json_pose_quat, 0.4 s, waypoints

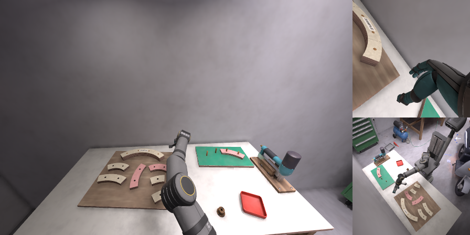R 677 98 111, 6 -2 -100, 99 16 6, 58, tips 13 4 104, 17 74 105, 3 74 106. Base. Camera 32 153 671, 90 -6 -44, -7 -100 0
{"arm": {"position": [0.677, 0.098, 0.111], "rotation": [0.028, 0.647, 0.762, 0.013], "gripper": 0.058, "thumb": [0.013, 0.004, 0.104], "index": [0.017, 0.074, 0.105], "middle": [0.003, 0.074, 0.106]}, "base": [0.000, 0.000, 0.000]}

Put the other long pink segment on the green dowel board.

{"arm": {"position": [0.628, 0.203, 0.111], "rotation": [0.143, 0.454, 0.878, -0.055], "thumb": [0.012, 0.003, 0.105]}}
